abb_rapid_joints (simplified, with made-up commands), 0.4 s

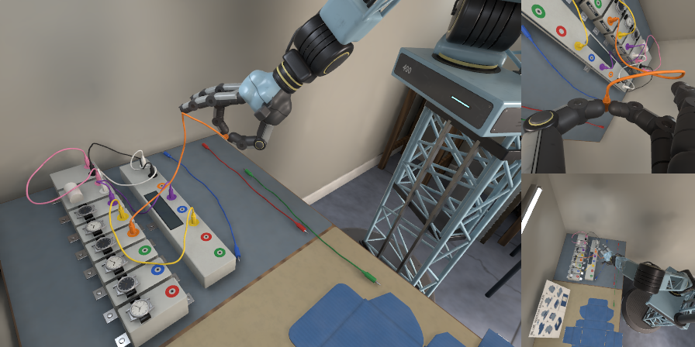R joints -54 45 -46 132 -14 -18 66, 676 66 252, 60 -20 -78, 70 -34 62, 4, tips 0 -17 159, 30 102 173, 0 10 161, -30 102 172. Torso joints 694. Base. Camera 756 662 612, -22 -76 -61, -97 21 9
MoveAbsJ [-54.5,45.0,-46.0,132.2,-14.2,-17.9,65.8], v10, fine, tool0;
g_MoveTo 3.7;
Set_thumb [0.0,-16.6,158.5];
Set_index [30.3,101.9,172.9];
Set_middle [0.0,10.4,160.8];
Set_ring [-30.3,101.9,172.5];
Set_torso [693.9];
Set_base [0.0,0.0,0.0];

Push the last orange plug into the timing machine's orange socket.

MoveAbsJ [-53.8,43.0,-47.5,129.1,-0.8,-19.0,75.1], v200, fine, tool0;
g_MoveTo 0.0;
Set_thumb [0.0,2.4,146.5];
Set_index [30.3,99.7,173.9];
Set_middle [0.0,-17.6,139.8];
Set_ring [-30.3,100.9,173.5];
Set_base [-0.1,0.0,0.0];
